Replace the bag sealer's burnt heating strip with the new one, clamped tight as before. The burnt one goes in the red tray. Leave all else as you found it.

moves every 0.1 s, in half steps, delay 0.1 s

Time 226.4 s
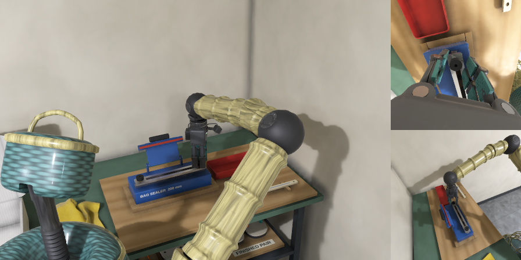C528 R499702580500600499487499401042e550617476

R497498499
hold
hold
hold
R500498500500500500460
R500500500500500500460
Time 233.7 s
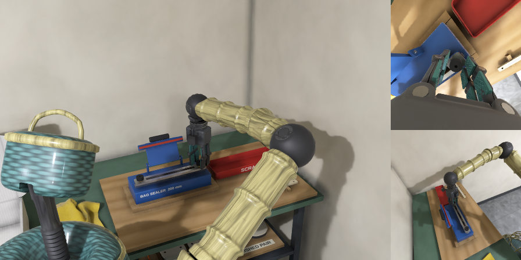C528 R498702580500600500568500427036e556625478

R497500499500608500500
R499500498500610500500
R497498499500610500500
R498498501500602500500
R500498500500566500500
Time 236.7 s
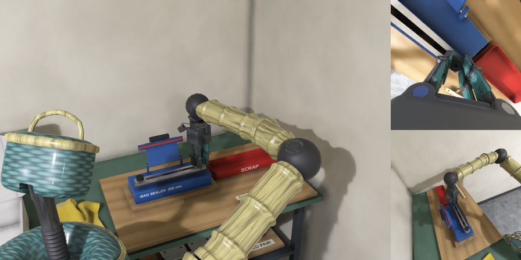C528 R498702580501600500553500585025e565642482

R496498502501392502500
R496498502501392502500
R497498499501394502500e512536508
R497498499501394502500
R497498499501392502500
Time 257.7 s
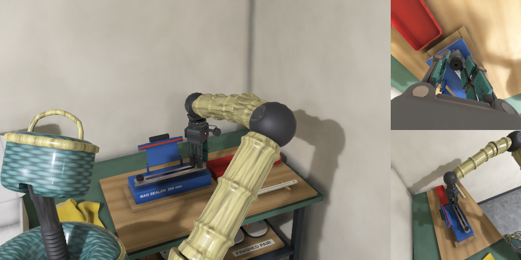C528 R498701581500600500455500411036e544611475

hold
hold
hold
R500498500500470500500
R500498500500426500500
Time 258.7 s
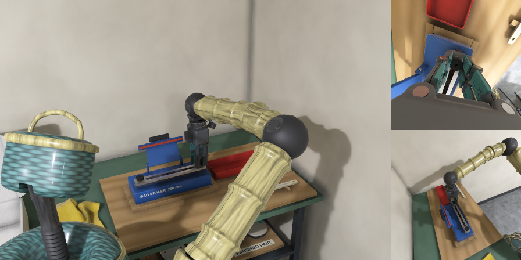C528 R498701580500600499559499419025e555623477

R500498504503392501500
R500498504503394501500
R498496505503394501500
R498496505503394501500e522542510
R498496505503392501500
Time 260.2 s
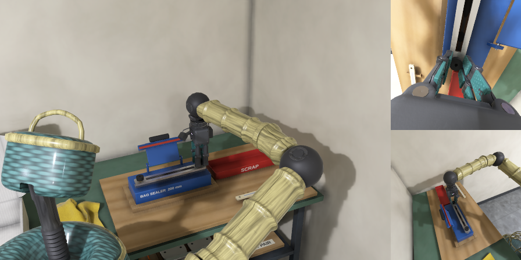C528 R499701581501600500454501589025e567648483

R493496499501392502500
R494496496501394502500
R494496496501394502500
R497498497498396501500
R497500497498418501500
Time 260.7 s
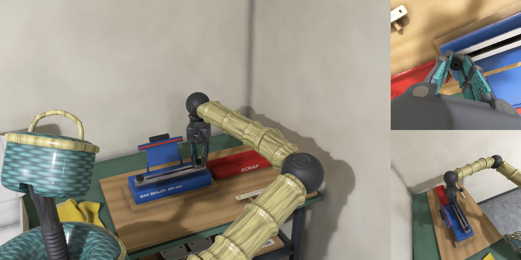C528 R498700581500600500400500509025e569654485

R497500497500458500500
hold
hold
R497480495
R491464486498506501500
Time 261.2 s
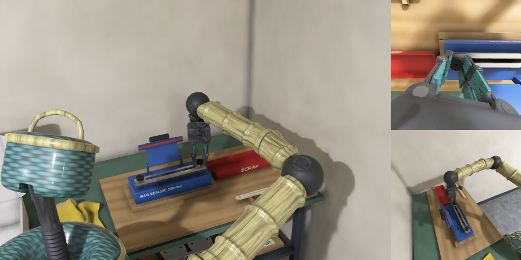C528 R498699581500600500400500490025e569655485

R474468457500518500500
R456490432499528498500e512486479
R446502417499534498500e514488478
R444504411498538501500
R442504408498538501500
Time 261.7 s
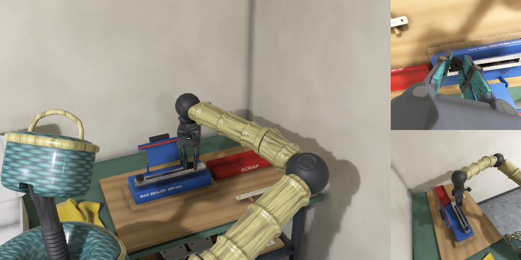C528 R487696563501600501401501516025e571650479

R440506409498538501500
R445510415498538501500
R451520421497540503500
R461540439499538503500
R472560458498538501500e503510503
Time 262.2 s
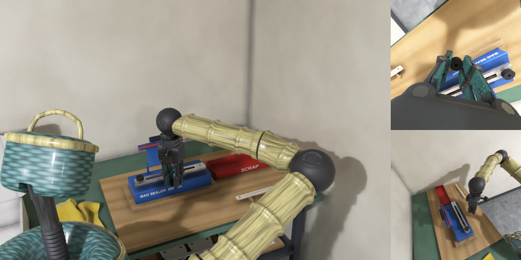C528 R473701542500600501413500549025e572645475

R484580479498538501500e504524509
R494590492498536501500e505530511
R498578496498528501500
R499558498500520500500
R498538501502512499500
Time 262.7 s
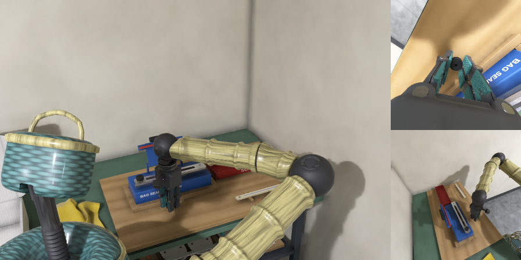C528 R471721539500600499431501572025e573651477

R498524501
R500512500
R500502500501500502517
hold
hold
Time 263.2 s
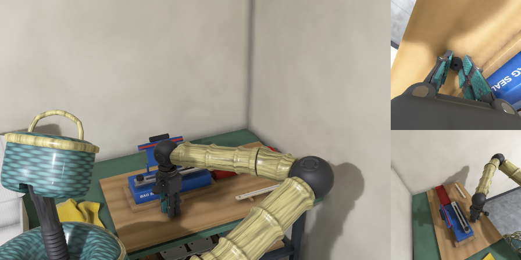C528 R471725539500600500432499573041e573652478

hold
hold
hold
R500478500499504498500
R500456500499516498500
R497446499500548500500
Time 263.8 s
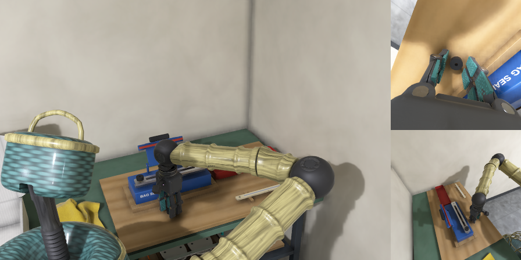C528 R471722539500600500434500575042e573650477

R499448498500580500500e492458484
R500448500498594501500e490454483
R498448501498598501500e487448482
R496448502500600500500e484444479
R496450502500600500500e479444479
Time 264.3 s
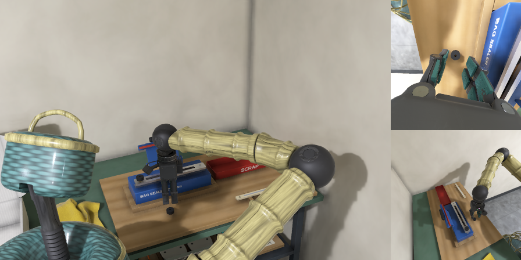C528 R471707539500600500507500600042e570636472

R493456503500600500500e475444483
R486460509500602500500e470444487
R481466511500600500500
R478470515500600500503
R473476517500598500500
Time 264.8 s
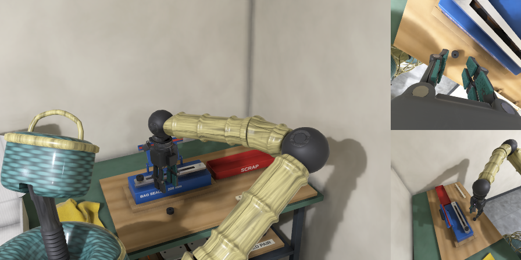C528 R468696541500600500585500553042e561621468

R470482521500600500500
R467486524500600500500
R463488524500600500500
R458492528500602500500
R456496529500600500503e427452509
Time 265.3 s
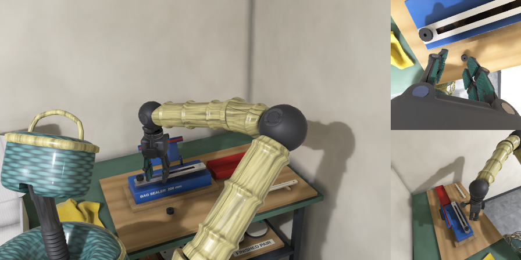C528 R459692547500600500592500462045e543605469

R456498529500600500500
R456498529500600500500
R455498527500596500500
R457498526502590499500
R469500523502574499500
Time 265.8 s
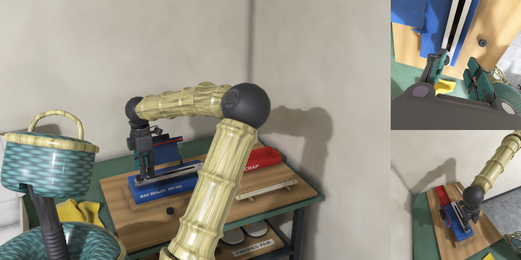C528 R448692555500600499524499403048e520592471

R478500515501550502503
R490498507501526502500
R496498502500508500500
R500500500
hold
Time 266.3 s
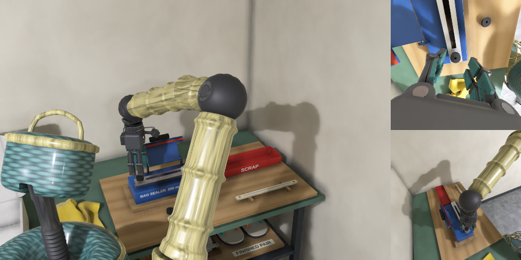C528 R444691558500600500492500400051e513590471

hold
hold
hold
R500514500500500500492
R501528502500500500491
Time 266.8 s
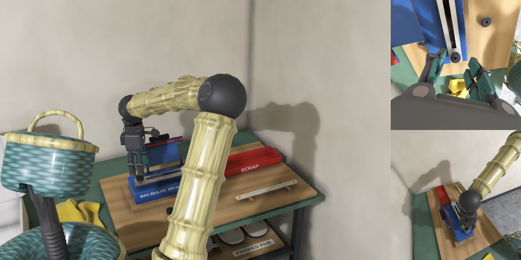C528 R444692558500600500492500400051e513590472

R501536502
R500534500
R500528500
R500524500
R497516499
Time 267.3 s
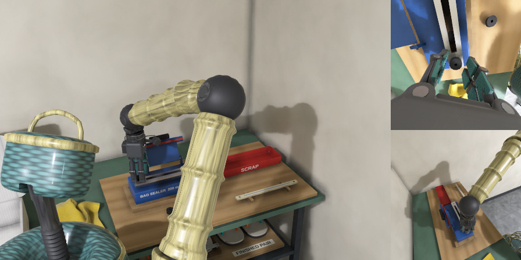C528 R444701558500600500492500400042e513592475

hold
hold
R500498500
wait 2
R500500500500500500460
R500500500500500500460
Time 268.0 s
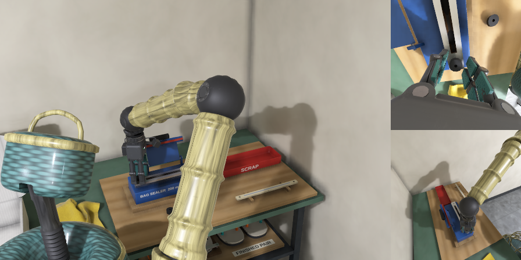C528 R444702558500600500492500400042e512592475

R500500500500500500460
hold
hold
hold
R499500498500474500500
R499500498500430500500
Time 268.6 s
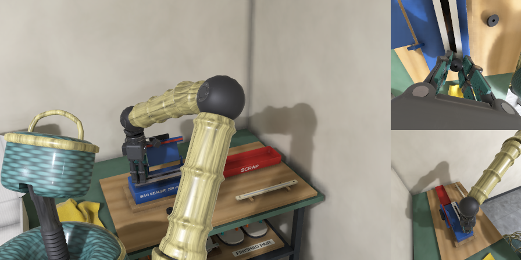C528 R444702558500600500494500400024e514593476

R500500500500398500500
R500498500501388502500
R500498500501386502500
R500498500499388503500
R500498500499388503500
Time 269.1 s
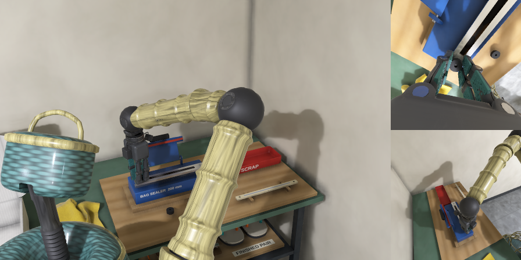C528 R444702558501600500579499438024e530608484

R500498500501388502500
R500498500501388502500
R500498500501388502500
R500498500501388502500
R500498500500392500500
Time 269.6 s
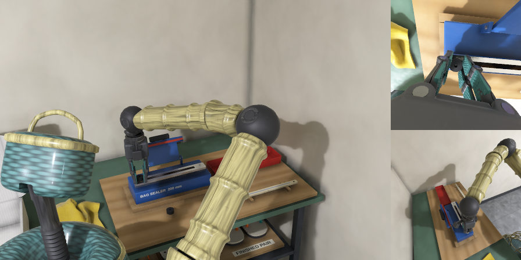C528 R444702558501600500593499538024e540622490

R502498499500392500500
R502498499500392500500
R502498499500392500500
R502498499500394500500
R502498499500392500500
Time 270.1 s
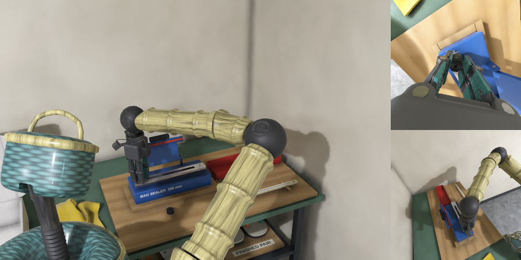C528 R444702558501600500517500599024e545635496

R502498499500392500500
R502496499500392500500
R502496499500394500500
R502496499500392500500
R503496501500392500500e509544516
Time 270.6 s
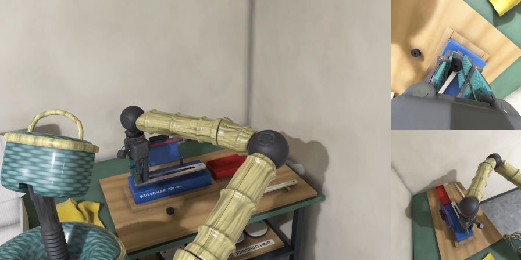C528 R444702558500600500425500566024e548646500

R503496501500394500500
R503496501501394502500
R503496501501398502500
R503496501500428500500
R503498501500470500500
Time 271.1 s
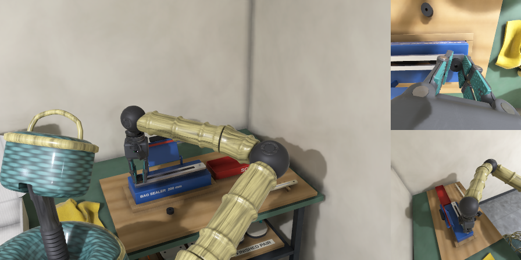C528 R444702558500600500403500477024e549655503

hold
hold
R500500500500500500500
hold
hold
hold
R500500500500500500500
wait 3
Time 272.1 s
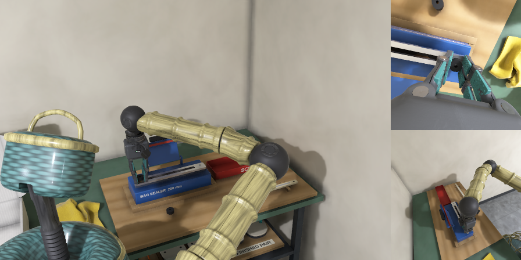C528 R444702558500600500405500469024e549655503

R500500500500502500512
hold
hold
R497500499500500500500
R497500499500502500500
R500500500500534500500
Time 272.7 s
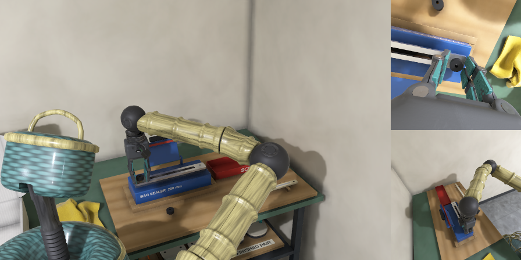C528 R444702558500600500405500470036e549655503

R502498499500572500500
R502496499500594500500
R499496498500602500500e497468488
R497500499500604500500
R498500501500606500500
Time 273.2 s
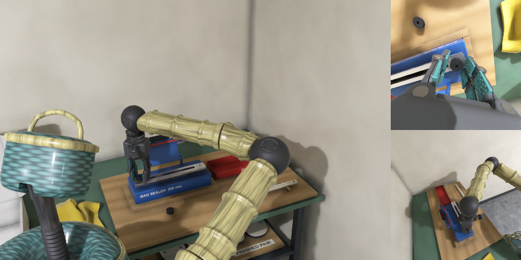C528 R444701558500600500409500542036e548647500

R500500500498604501500
R498498501500604500500
R498500501500604500500
R497500499500604500500e491466486
R499500498500606500500
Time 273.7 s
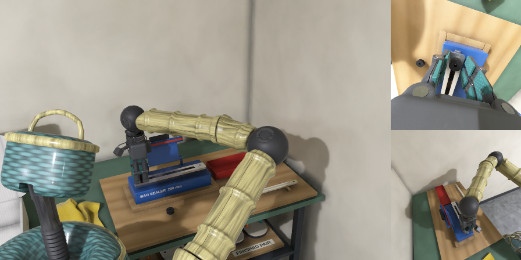C528 R444702558500600500485500599036e545636496

R500498500500606500500
R497498499500608500500
R499498498500610500500
R500500500500610500500
R498500501500610500500
